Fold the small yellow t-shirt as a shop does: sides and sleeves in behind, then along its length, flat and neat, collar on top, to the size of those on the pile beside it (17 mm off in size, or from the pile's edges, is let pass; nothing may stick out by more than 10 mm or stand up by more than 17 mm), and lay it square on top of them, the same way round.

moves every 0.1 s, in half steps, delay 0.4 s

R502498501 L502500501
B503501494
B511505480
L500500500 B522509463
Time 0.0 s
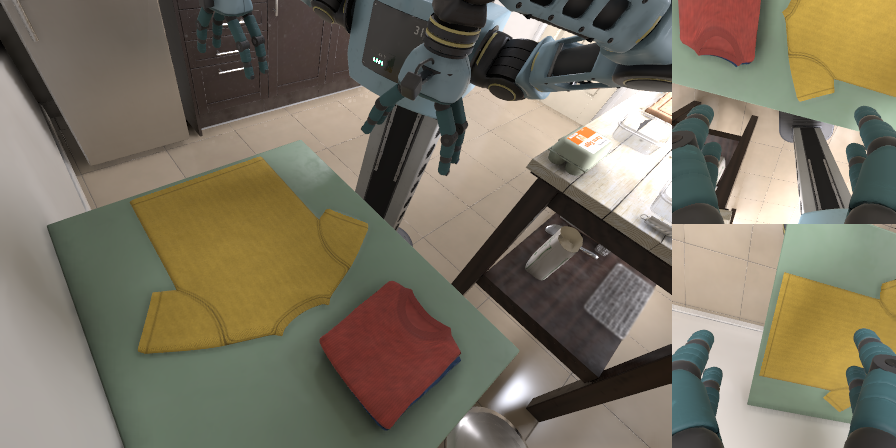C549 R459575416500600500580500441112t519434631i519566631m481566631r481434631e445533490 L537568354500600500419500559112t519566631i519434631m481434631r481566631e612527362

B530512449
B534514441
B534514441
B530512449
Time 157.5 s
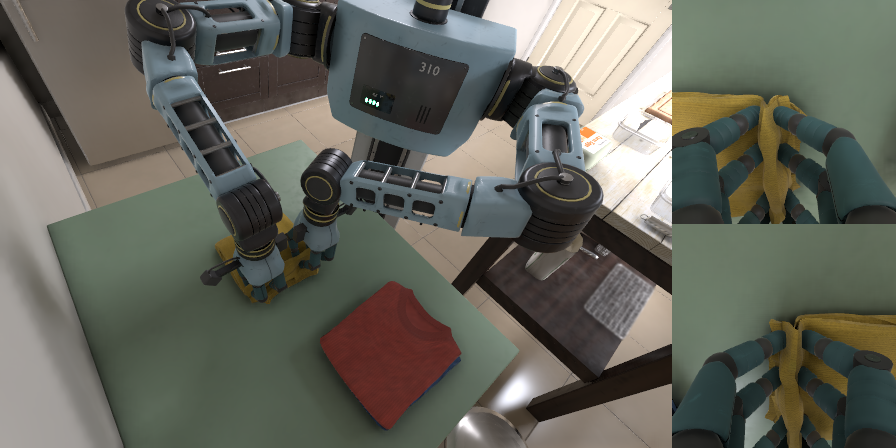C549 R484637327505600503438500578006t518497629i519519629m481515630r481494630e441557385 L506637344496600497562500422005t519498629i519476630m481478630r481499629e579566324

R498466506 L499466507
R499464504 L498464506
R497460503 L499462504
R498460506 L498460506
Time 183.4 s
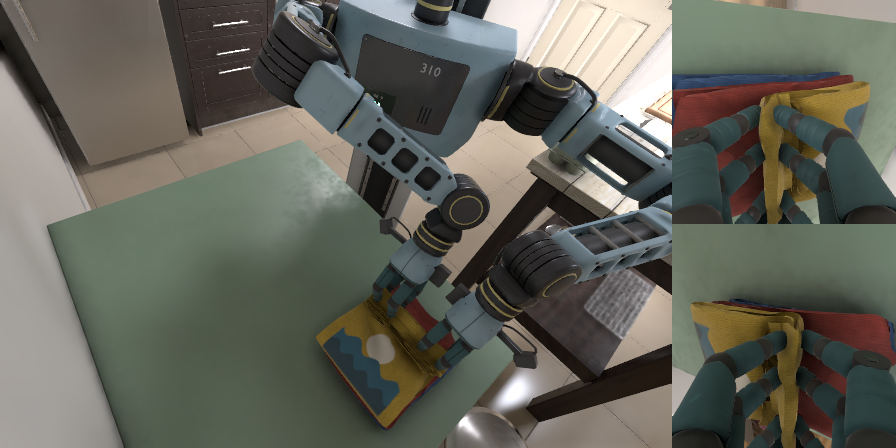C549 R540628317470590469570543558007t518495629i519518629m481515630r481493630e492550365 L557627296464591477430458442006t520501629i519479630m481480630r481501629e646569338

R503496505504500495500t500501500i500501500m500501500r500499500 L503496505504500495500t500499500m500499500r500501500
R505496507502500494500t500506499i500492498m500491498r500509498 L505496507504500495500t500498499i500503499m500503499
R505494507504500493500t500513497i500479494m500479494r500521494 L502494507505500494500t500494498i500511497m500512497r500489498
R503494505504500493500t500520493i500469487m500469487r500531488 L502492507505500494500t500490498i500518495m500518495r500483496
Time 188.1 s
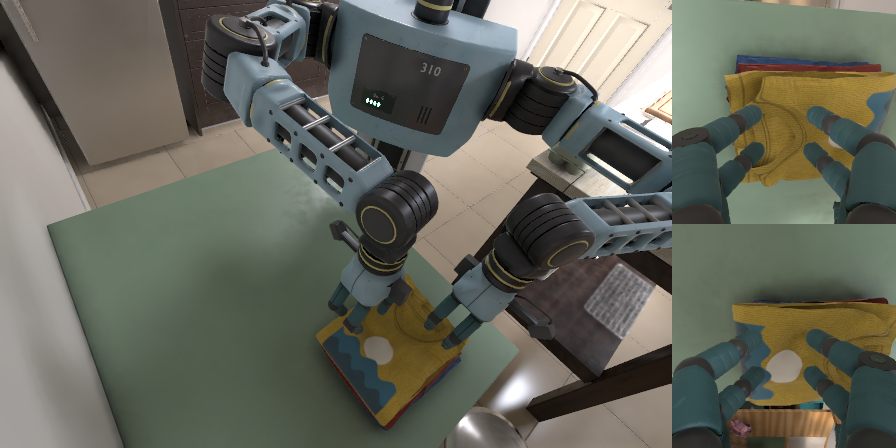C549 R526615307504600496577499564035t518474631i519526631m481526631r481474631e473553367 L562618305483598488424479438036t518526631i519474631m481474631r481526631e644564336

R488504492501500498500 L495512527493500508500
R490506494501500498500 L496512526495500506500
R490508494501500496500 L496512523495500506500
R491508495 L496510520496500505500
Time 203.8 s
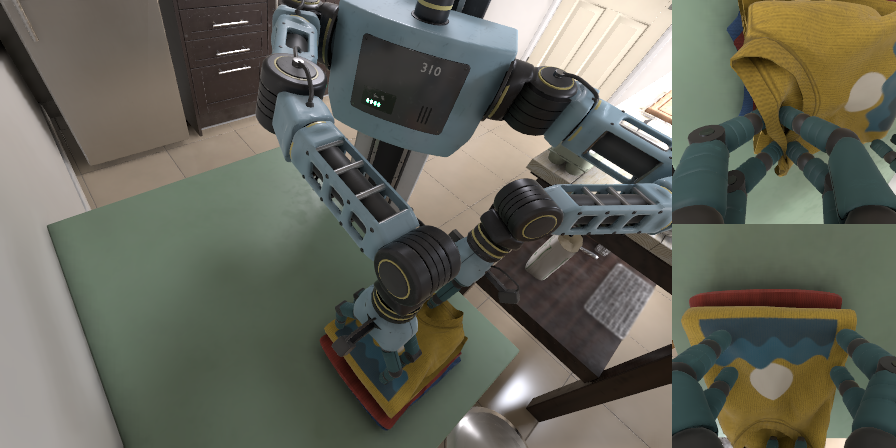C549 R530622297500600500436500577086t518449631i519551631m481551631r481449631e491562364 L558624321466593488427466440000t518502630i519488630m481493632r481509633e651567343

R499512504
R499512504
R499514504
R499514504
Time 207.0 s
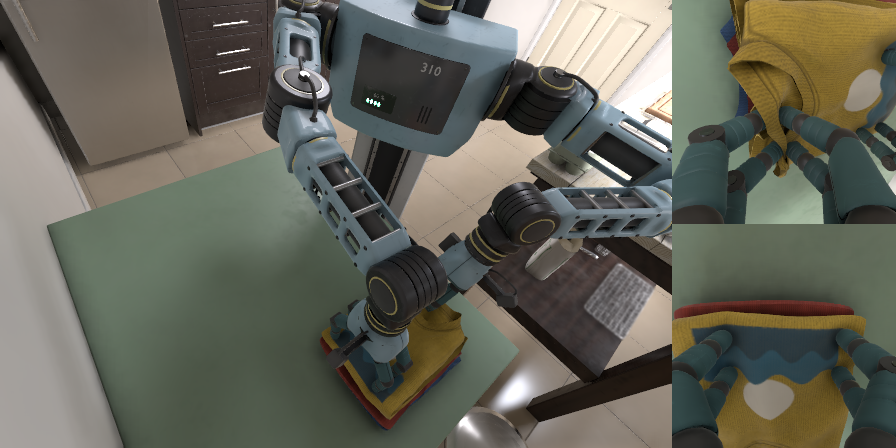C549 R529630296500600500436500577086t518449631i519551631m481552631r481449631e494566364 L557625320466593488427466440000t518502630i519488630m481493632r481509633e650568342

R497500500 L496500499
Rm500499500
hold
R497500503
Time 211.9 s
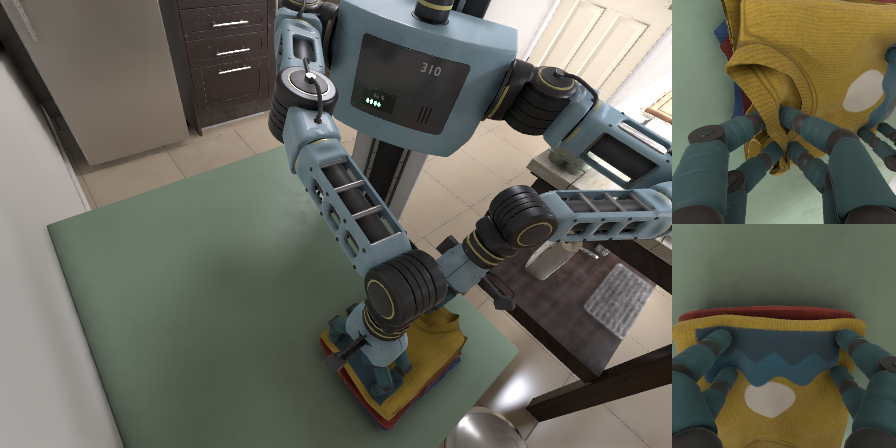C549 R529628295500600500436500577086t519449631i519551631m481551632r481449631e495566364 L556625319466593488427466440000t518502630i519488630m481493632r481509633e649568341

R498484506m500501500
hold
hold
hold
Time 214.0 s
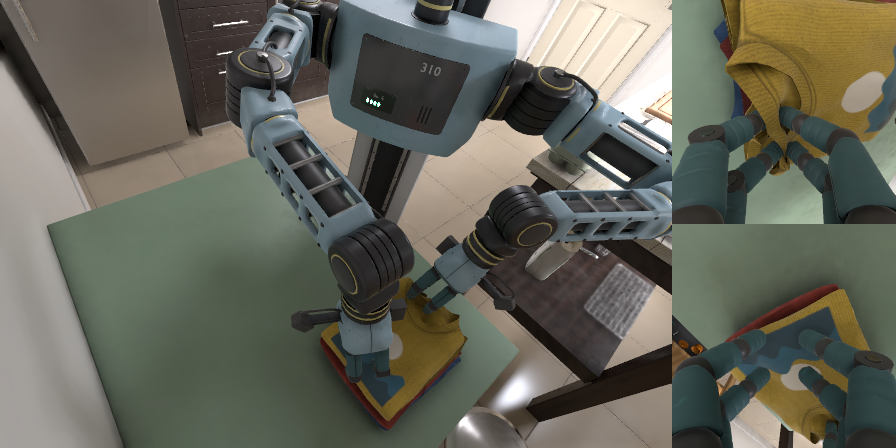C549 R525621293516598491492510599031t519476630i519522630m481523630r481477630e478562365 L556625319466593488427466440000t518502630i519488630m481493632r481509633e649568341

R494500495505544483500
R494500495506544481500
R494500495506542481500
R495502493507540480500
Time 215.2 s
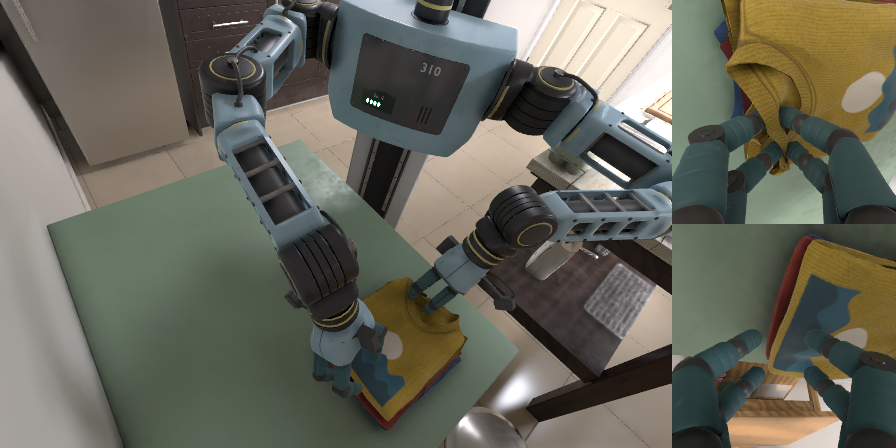C549 R524622288537591482564489576035t519474631i519526631m481526631r481475631e470567367 L556625319466593488427466440000t518502630i519488630m481493632r481509633e649568341

R498502499509528484500
R498502499509524484500
R501504498509522487500
R500506500509522487500
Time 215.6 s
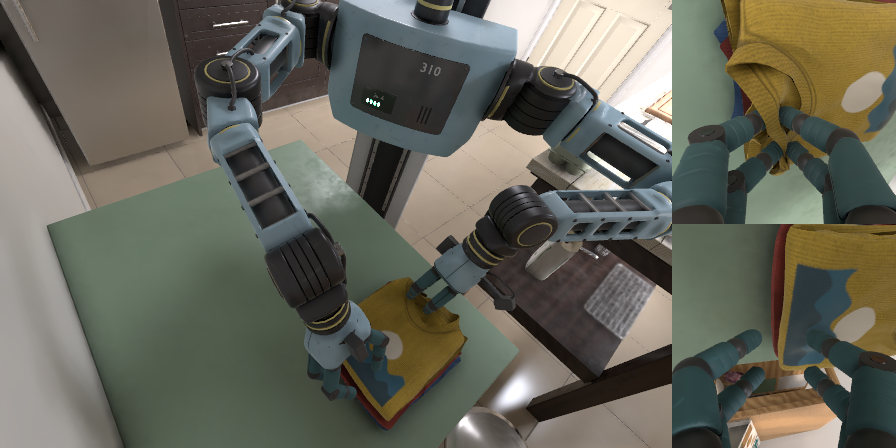C549 R524623287542589479574480564035t519474631i519526631m481526631r481475631e468568368 L556625319466593488427466440000t518502630i519488630m481493632r481509633e649568341

R502508501508520488500
R500512500508518488500
R500516500506516490500
R500518500505514491500
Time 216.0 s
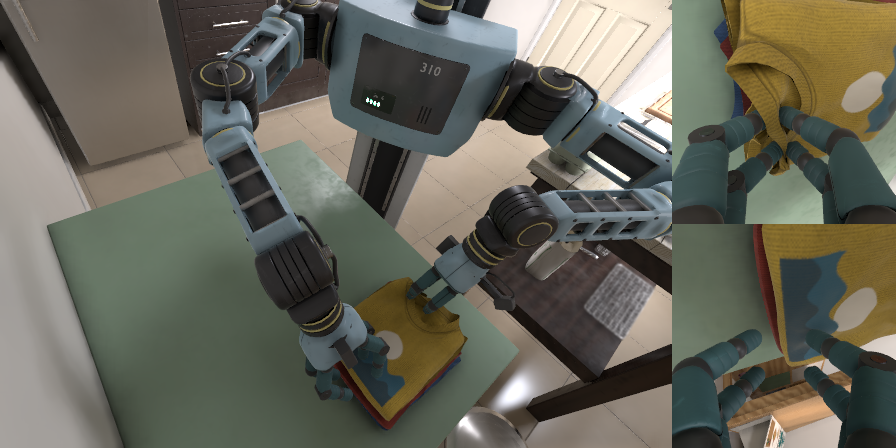C549 R524623286546586478581470551035t519474631i519526631m481526631r481475631e467570368 L556625319466593488427466440000t518502630i519488630m481493632r481509633e649568341

R500518503504510493500
R500514503
R499510504501504498500
R497510503
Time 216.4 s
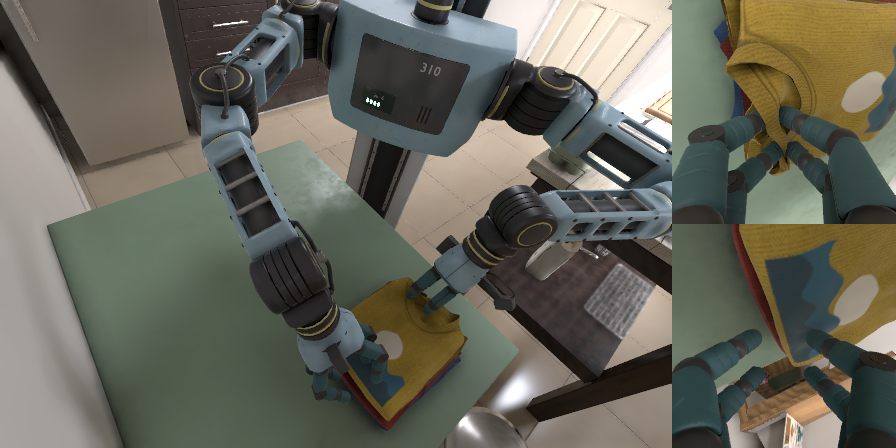C549 R524626285549584477583462540035t519474631i519526631m481526631r481475631e467572369 L556625319466593488427466440000t518502630i519488630m481493632r481509633e649568341

R497510503
R500510503
R500508503
R500506503
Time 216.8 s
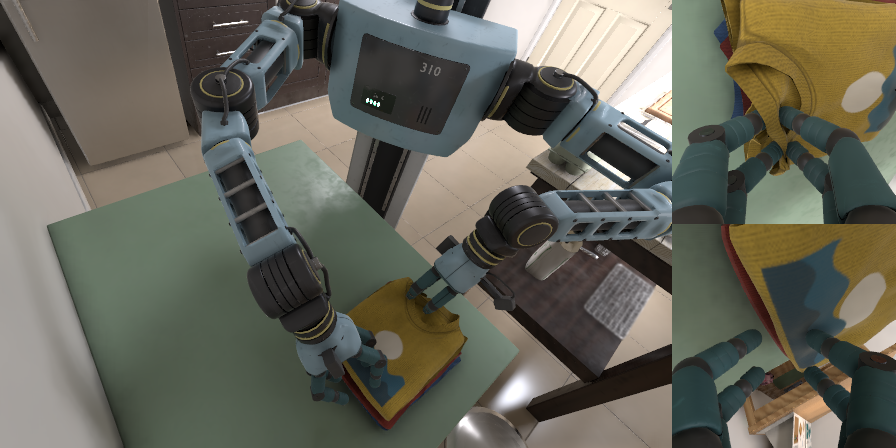C549 R524628285551583476584459536035t519474631i519526631m481526631r481475631e467573369 L556625319466593488427466440000t518502630i519488630m481493632r481509633e649568341

R500504503
hold
hold
hold
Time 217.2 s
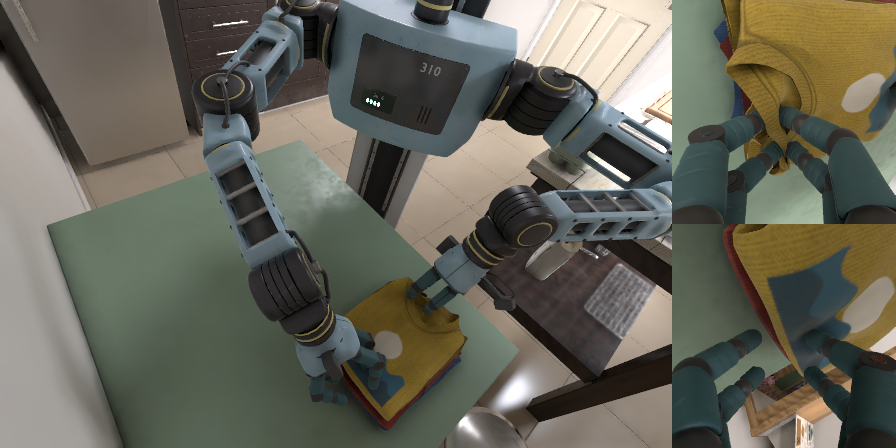C549 R524630285550583476584459536035t519474631i519526631m481526631r481475631e467574369 L556625319466593488427466440000t518502630i519488630m481493632r481509633e649568341

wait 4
R502498504t500504500i500496500m500496500r500504500
R503496505
R505496507t500504500i500496500m500496500
R506496505t500504500i500496500m500496500r500504500
R506496505t500504500i500496500m500496500r500504500
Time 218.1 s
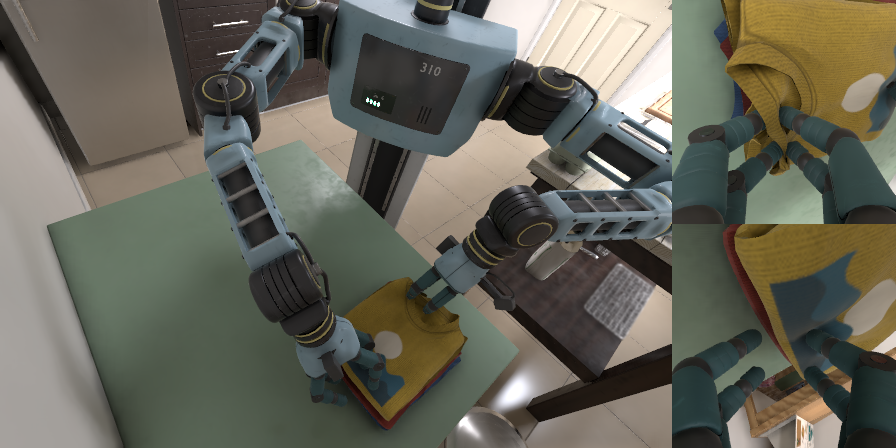C549 R524631285550583476584459536034t519475631i519525631m481526631r481475631e467574369 L556625319466593488427466440000t518502630i519488630m481493632r481509633e649568341

R506494505t500504500i500496500m500496500
R506494505t500504500i500496500m500496500r500504500
R508496507t500504500i500496500m500496500r500504500
R508496507t500505500i500496500m500496500
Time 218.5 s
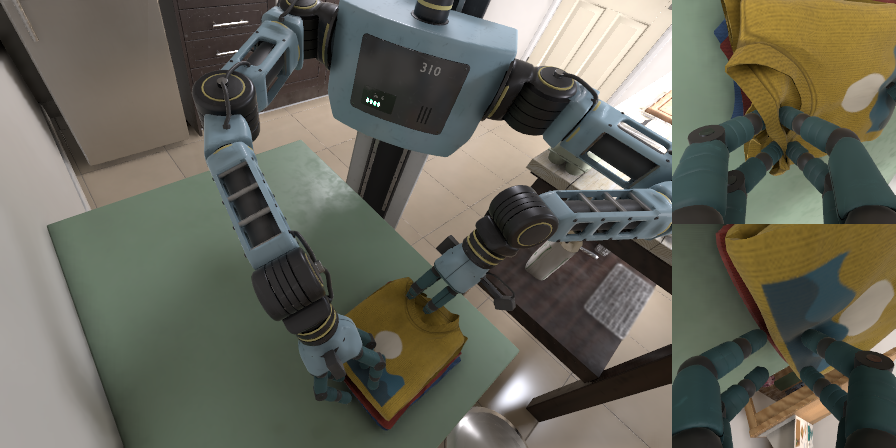C549 R525630286550583476584459536025t519480631i519521631m481521631r481479631e467574369 L556625319466593488427466440000t518502630i519488630m481493632r481509633e649568341

R506496508t500505500i500496500m500496500r500504500
Rt500505500i500496500m500496500r500504500
R503498505t500505500i500495500m500496500
Rt500505500i500501500m500496500r500504500
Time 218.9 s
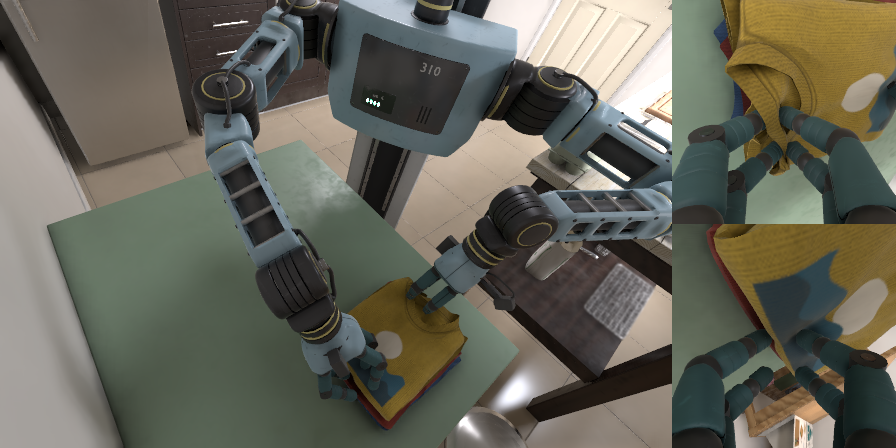C549 R527629286550583476584459536016t519484631i519516631m481516631r481484631e467574369 L556625319466593488427466440000t518502630i519488630m481493632r481509633e649568341

Rt500505500m500496501r500504501
Rt500506500i500502500m500496501
Rt500506500m500495500r500504500
Rt500506500m500494500r500505500
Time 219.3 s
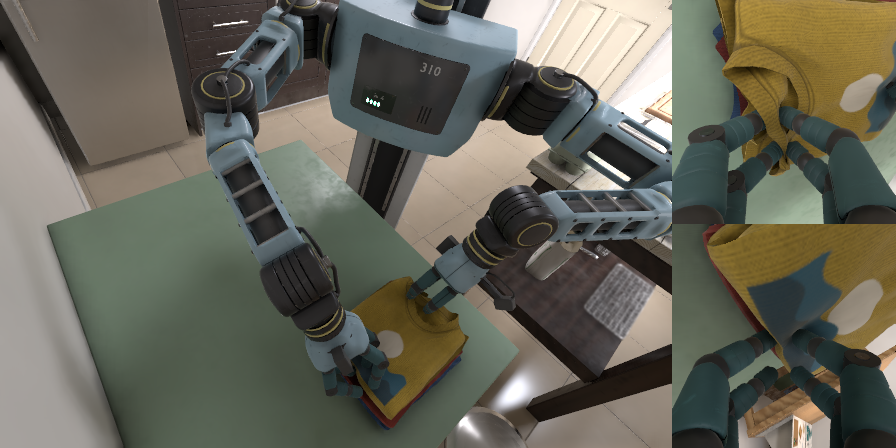C549 R527629287550583476584459536008t519490631i519513631m481512631r481488631e467573369 L556625319466593488427466440000t518502630i519488630m481493632r481509633e649568341

Rt500505500m500494500r500506500
Rt500504499m500494500
Rm500494499r500507499
Rt500505498i500494498m500493497r500507497
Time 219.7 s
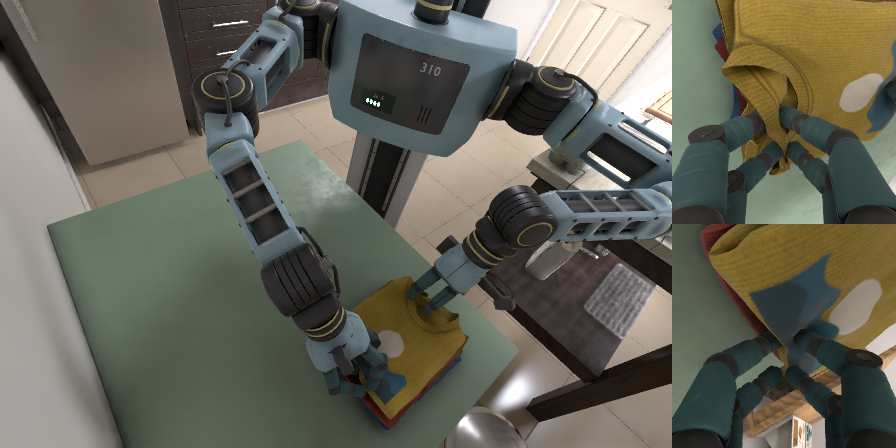C549 R527629287550583476584459536004t519495632i519516631m481507631r481492631e467573369 L556625319466593488427466440000t518502630i519488630m481493632r481509633e649568341

Rt500508496i500488496m500487493r500513493
Rt500512494i500482493m500481490r500518490
Ri500481492m500481489r500519489
Rr500518490
Rr500518490
Rt500512494
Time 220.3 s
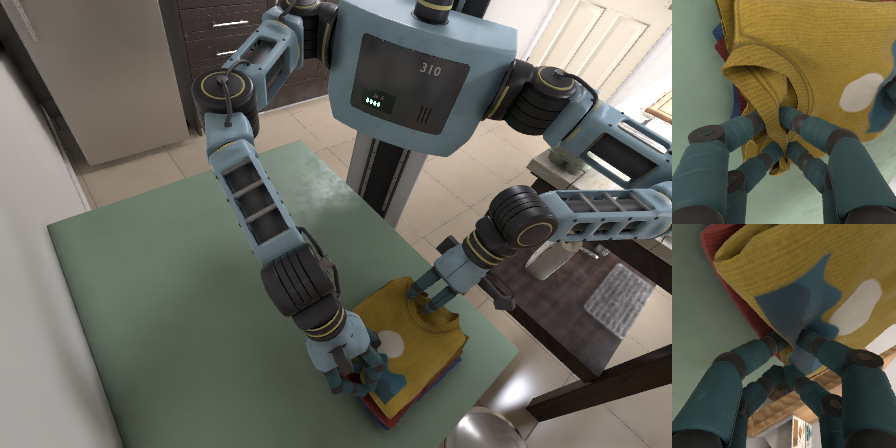C549 R527629287550583476584459536001t519499631i519516631m481505632r481494632e467573369 L556625319466593488427466440000t518502630i519488630m481493632r481509633e649568341

R497498500
R494498500
R493498499
R493498499 L497498500
R493498499 L494498498
R493496499 L493498496
R491492498 L491498498
R490492496 L491498498
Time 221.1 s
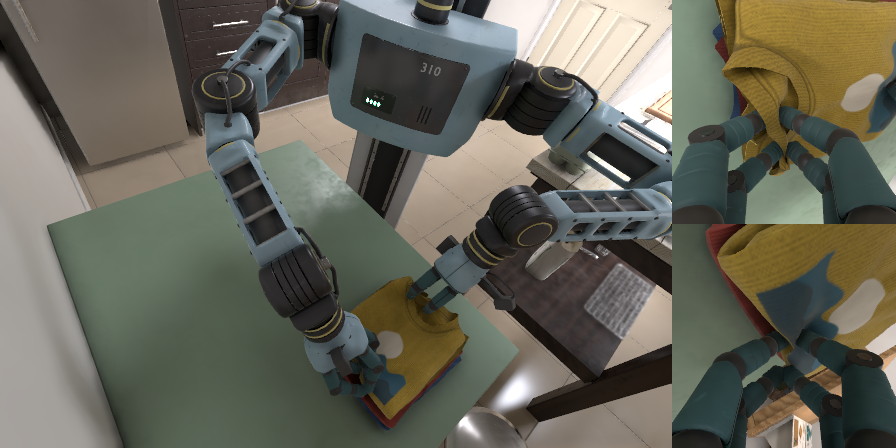C549 R527629286550583476584459536001t519499631i519516631m481505632r481494632e467573369 L556625319466593488427466440000t518502630i519488630m481493632r481509633e649568341

R490492496 L490498496
R491494495 L490500494
R491494495 L490500494
R491496495 L491500495
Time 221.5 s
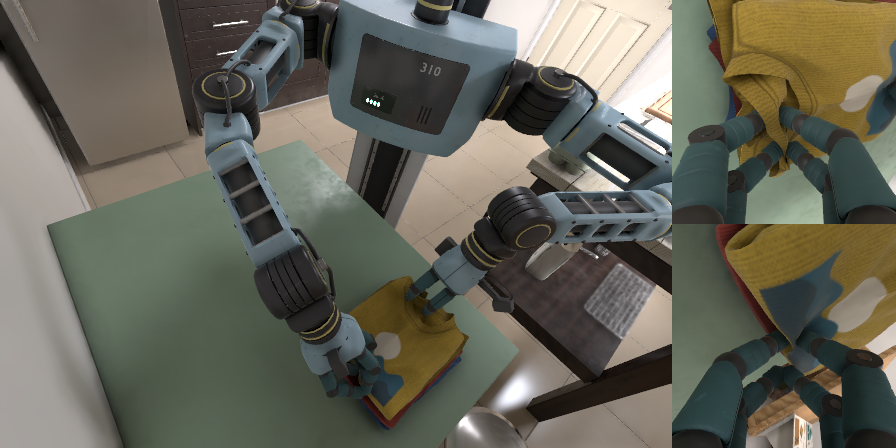C549 R525628285550583476584459536001t519499631i519516631m481505632r481494632e467573369 L555625318467593488427466440000t518502630i519488630m481493632r481509633e648568340

R490498496 L491498498
R491498498 L493498499
L494498500
L497498500
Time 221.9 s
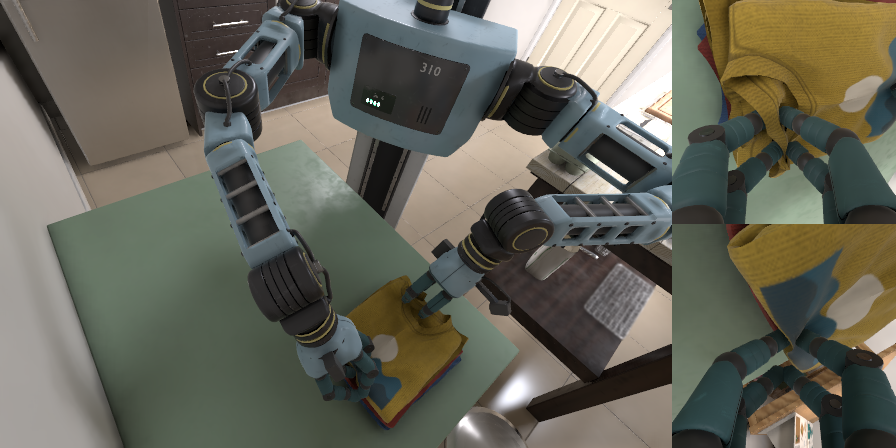C549 R524628284550583476584459536001t519499631i519516631m481505632r481494632e468573368 L553626316467593488427466440000t518502630i519488630m481493632r481509633e647568338

R499498502
L499498502
hold
hold
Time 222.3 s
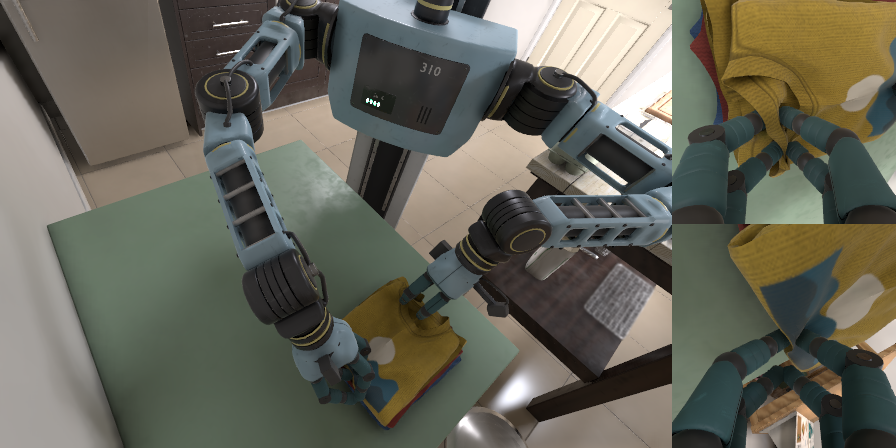C549 R523628283550583476584459536001t519499631i519516631m481505632r481494632e469573368 L553625316466593488427466440000t518502630i519488630m481493632r481509633e646569338

hold
R497500503
L497500500
R496500502 L496500499
R494500500
R494500500 L494498500
R493500502
L496498502
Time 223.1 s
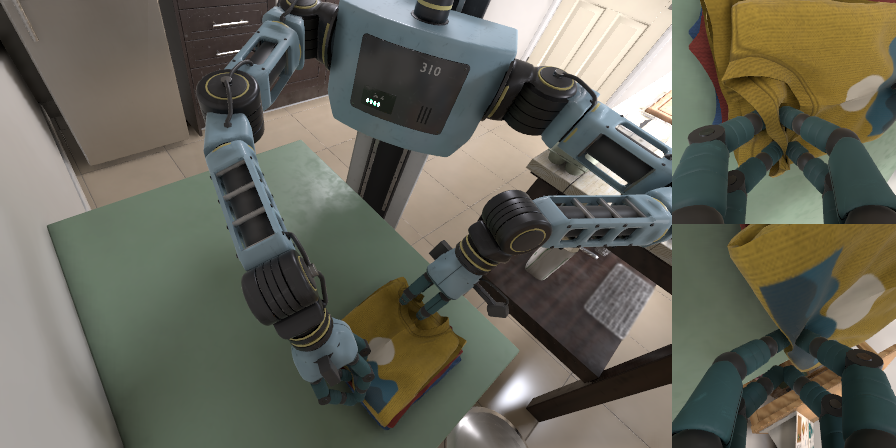C549 R523628283550583476584459536001t519499631i519516631m481505632r481494632e469573368 L552625315466593488427466440000t518502630i519488630m481493632r481509633e645569337

hold
hold
hold
R500498503
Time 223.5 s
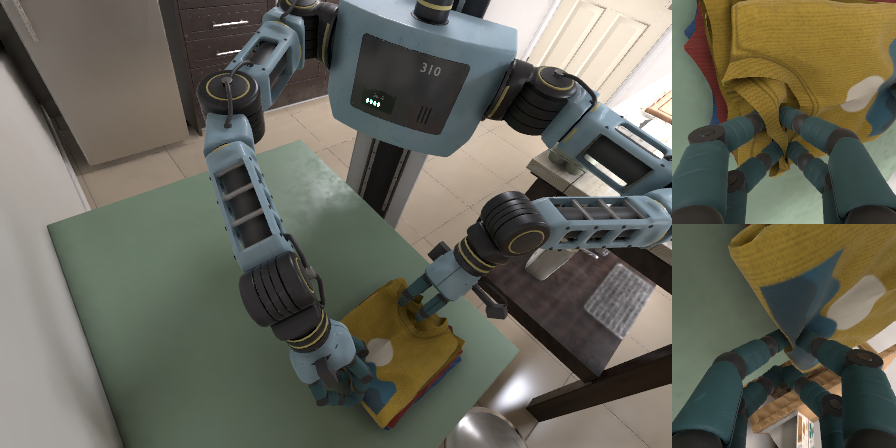C549 R522628283550583476584459536001t519499631i519516631m481505632r481494632e469573368 L552625315467593488427466440000t518502630i519488630m481493632r481509633e645569337

hold
Rt500508495i500484494m500485492r500515492
Rt500495498i500494497m500499496r500501496
Rt500481500i500506499m500515499r500486499
Rt500477500i500511500m500521499r500480499
R497498503t500479500i500513501r500482501
Rt500490500i500507501
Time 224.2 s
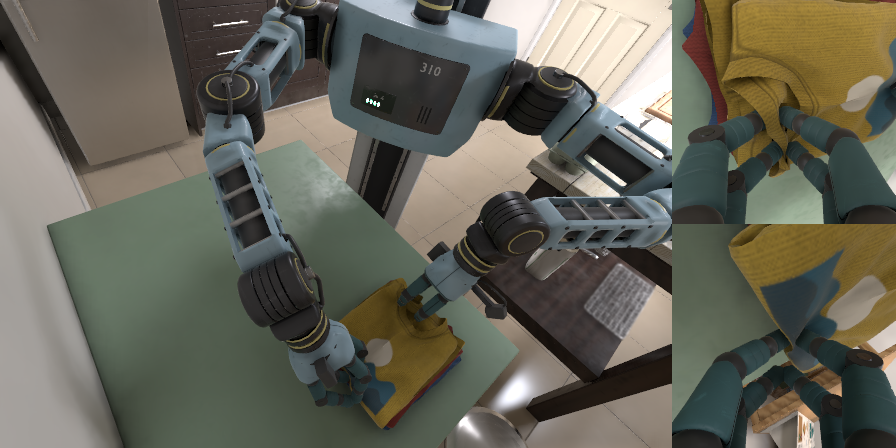C549 R522628283550583476584459536003t519496631i519514630m481506631r481493631e469573368 L552625315466593488427466440000t518502630i519488630m481493632r481509633e645569337

Rr500496500
Rm500502500
hold
hold
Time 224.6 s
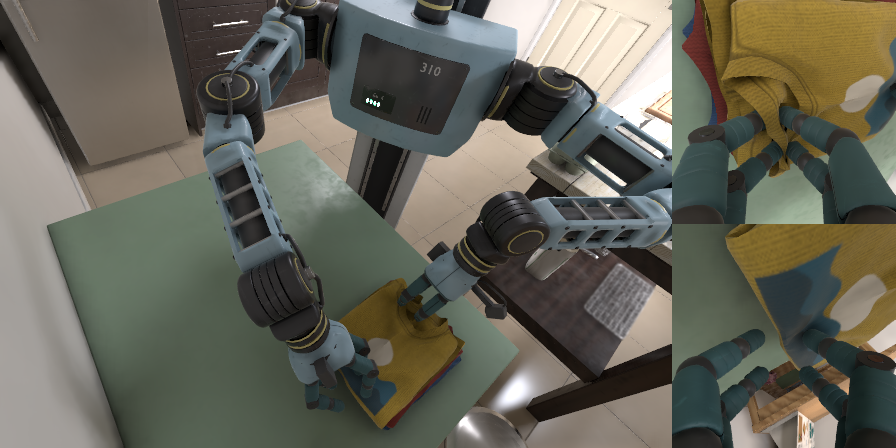C549 R522628283550583476584459536036t519474631i519526631m481525631r481475631e469573368 L552625315466593488427466440000t518502630i519488630m481493632r481509633e645569337

R497496503
R496496502
R493494499
R491496498
R489494498
R486494498 L500498503
R487494499 L502498504
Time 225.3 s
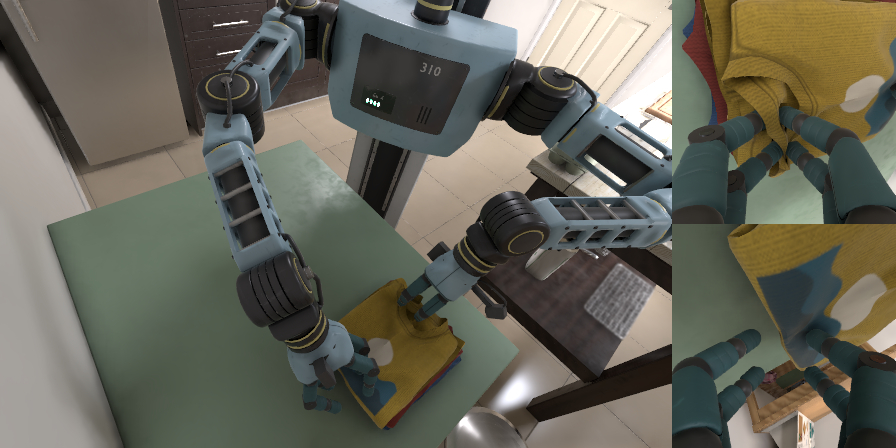C549 R521628282550583476584459536036t519474631i519526631m481526631r481474631e469573368 L552625315466593488427466440000t518502630i519488630m481493632r481509633e645569337

R487494502 L503498505
R490490505 L505498507
R492486509499498502500 L506498508
R495478514498494506500 L506498508
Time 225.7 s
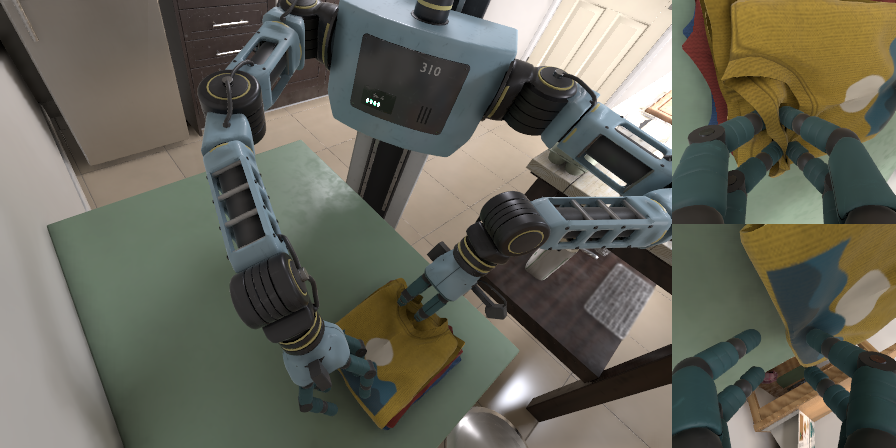C549 R519627281550583476584459536036t519474631i519526631m481526631r481474631e469573368 L552625315466593488427466440000t518502630i519488630m481493632r481509633e645569337

R495472517496492510500 L508498509
R496468520497490513500 L508498509
R496466523498490514500 L506500511
R494470524497488516500 L506500511
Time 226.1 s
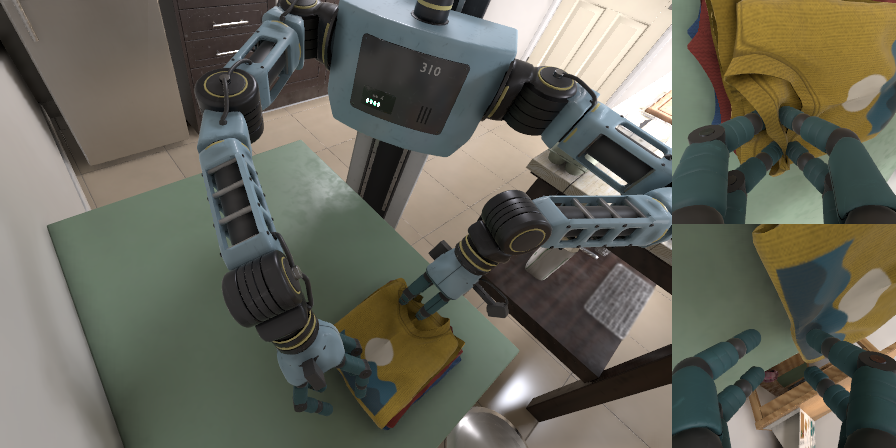C549 R518625282550583476584460537036t519474631i519526631m481526631r481474631e467572368 L553625316466593488427466440000t518502630i519488630m481493632r481509633e646568338

R497476524498488517500 L508498509
R499482523500488516500 L508498509
R498490520500490516500 L508498509
R498494520501490514500 L506498508
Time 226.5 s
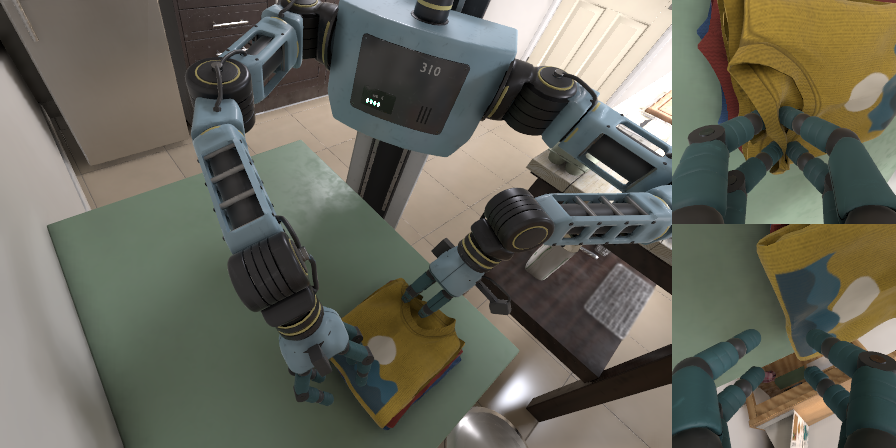C549 R517620285545586477585467542036t519474631i519526631m481526631r481474631e464567369 L554625317466593488427466440000t518502630i519488630m481493632r481509633e647568339

R500498521502490515500 L505498507
R501498520502490515500
R503498521502490515500 L500500506
R503498521502490515500 L500500506
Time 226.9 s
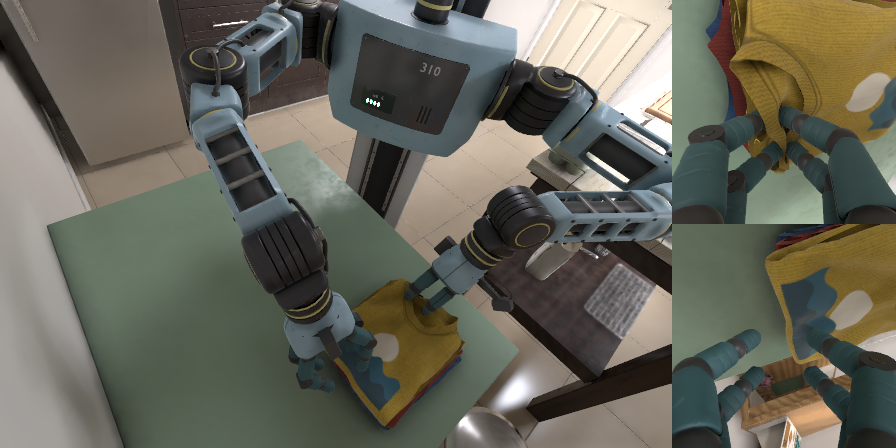C549 R517618288538590479584476548036t519474631i519526631m481526631r481474631e464564369 L555625318466593488427466440000t518502630i519488630m481493632r481509633e649568340

R503498521504492517500
R504498520504492517500 L502500504
R506500521505490518500
R506500521505490518500 L500502503
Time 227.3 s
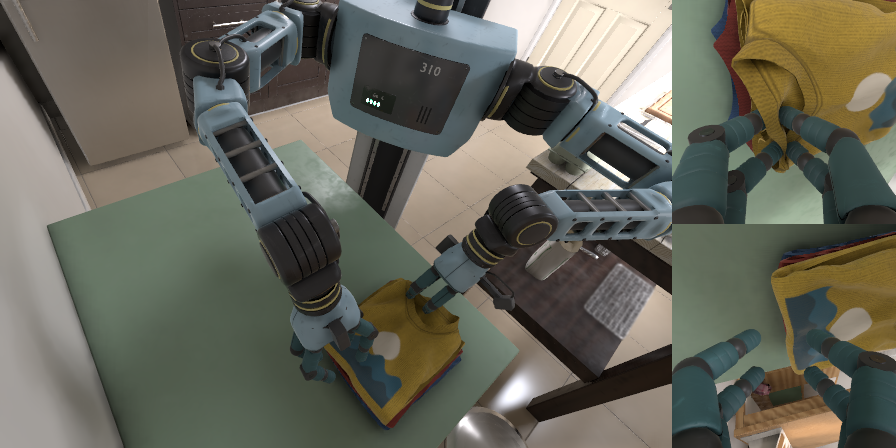C549 R517618292530594483583484553036t519474631i519526631m481526631r481474631e464562369 L556625319466593488427466440000t518502630i519488630m481493632r481509633e649568341

R506500521507490517500 L499502504497498500500
R508500521508490518500 L499504504
R508500521508490518500
R508500521508490518500 L500502503498500499500
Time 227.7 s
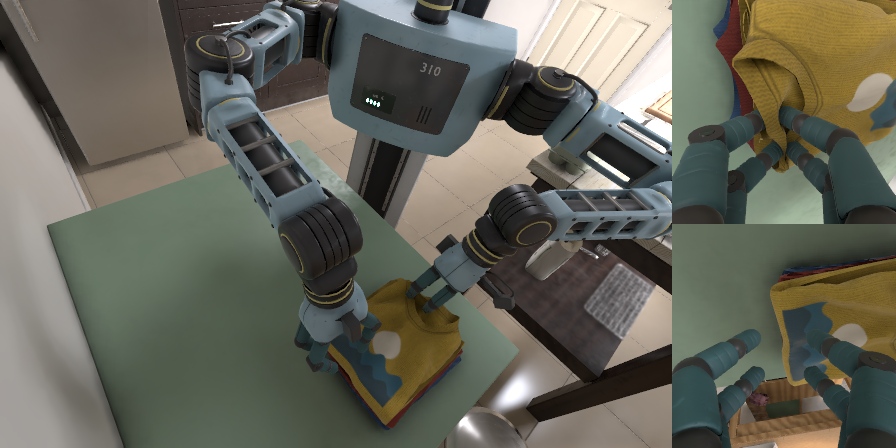C549 R518618295520597487582491557036t519474631i519526631m481526631r481474631e467560368 L556626319466593488427466440000t518502630i519488630m481493632r481509633e649568341

R510500519508492518500 L500502503
R508502518507492517500
hold
hold
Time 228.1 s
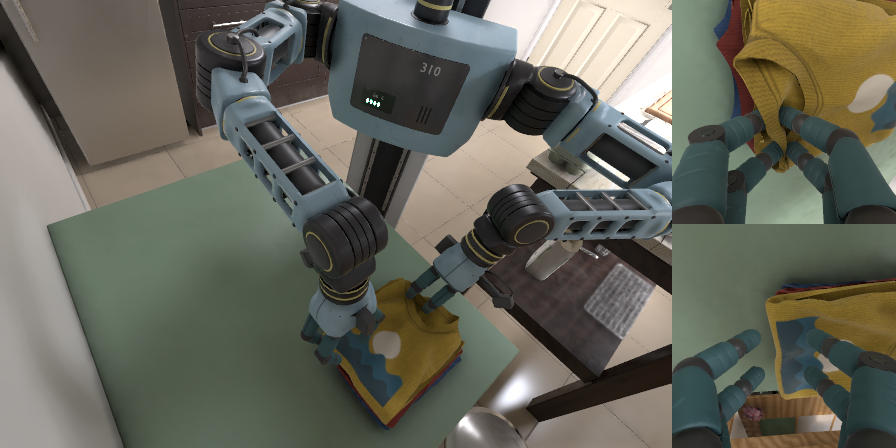C549 R519618298512599492579496561036t519474631i519526631m481526631r481474631e471558367 L556626319466593487428465440000t518502630i519488630m481493632r481509633e649568341

R499498504502500501500
hold
hold
L500500503
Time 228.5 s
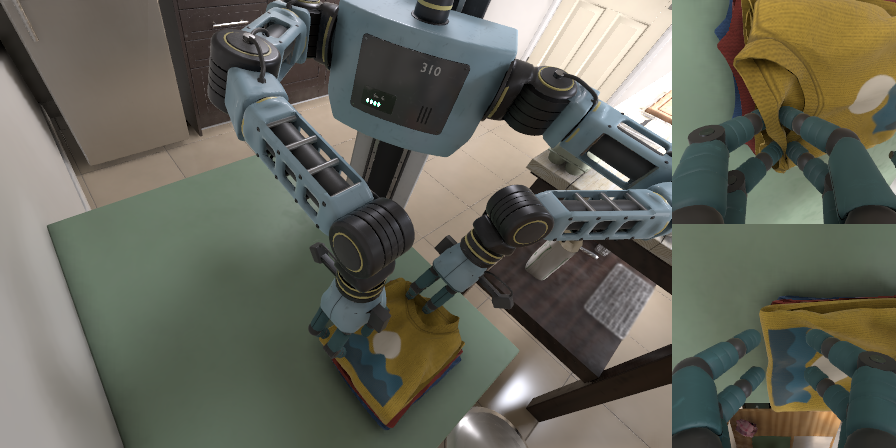C549 R520619300504600495577500564036t519474631i519526631m481526631r481474631e475557366 L557627319467593486428466440000t518502630i519488630m481493632r481509633e649568341

hold
hold
hold
hold
hold
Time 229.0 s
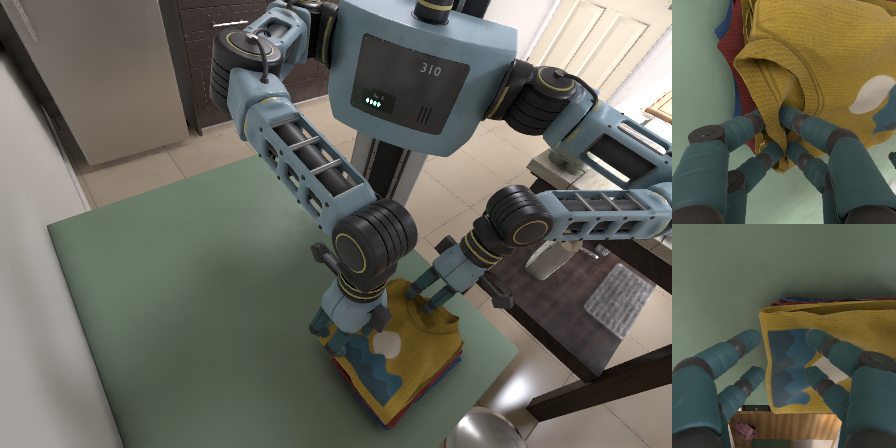C549 R520619300504600496577500564036t519474631i519526631m481526631r481474631e475557366 L557627319467593486428466440000t518502630i519488630m481493632r481509633e649568341

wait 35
Lt500483488i500530481m500535475r500464475
L500500503t500500496i500513493m500514490r500485490
L500502503t500516501i500493500m500489498r500509498
Lt500521502i500486502m500481499r500517499
Lt500524502i500481502m500479499r500520499
L500500506t500513501i500488502m500486500r500513500
Lt500504500i500495500m500495500r500505500
L503500505
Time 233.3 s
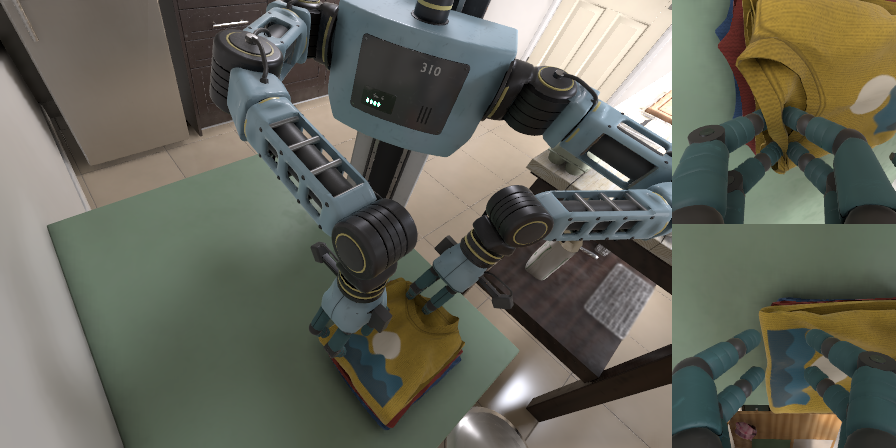C549 R520619300504600496577500564036t519474631i519526631m481526631r481474631e475557366 L557627319467593486428466440006t518510630i519488629m481490631r481511631e649569341

L503498505
L503498505
L503498505
L505498507
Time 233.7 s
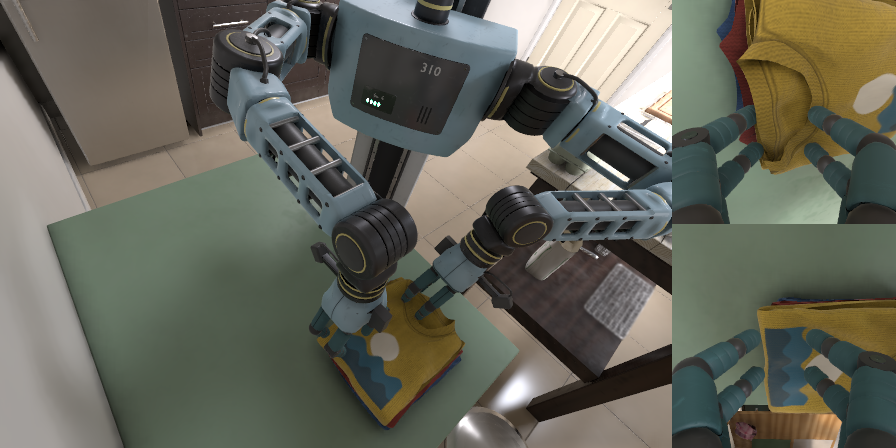C549 R520619300504600496577500564036t519474631i519526631m481526631r481474631e475557366 L557627320467593486428466440037t518527631i519473631m481473631r481527631e650569341

L506498508
L506498508
L508496509
L511496509
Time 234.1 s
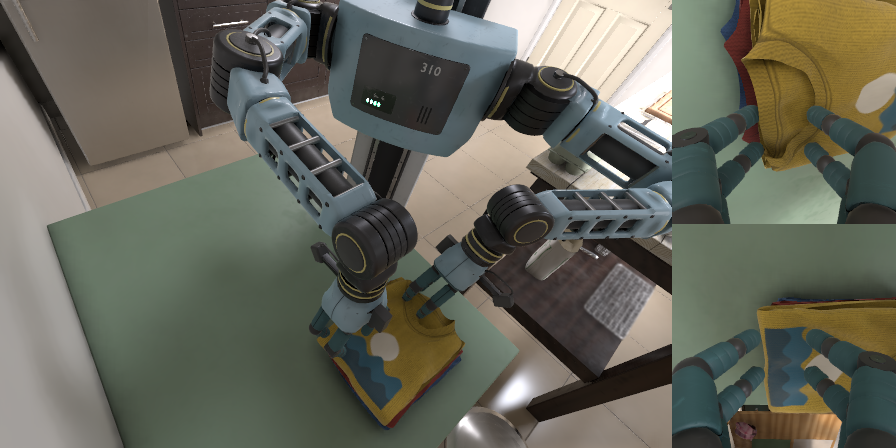C549 R520619300504600496577500564036t519474631i519526631m481526631r481474631e475557366 L558627320467593486428466440036t518526631i519473631m481474631r481527631e651568342

L514494512500500497500
L516494512
L515492510
L512492508503500497500
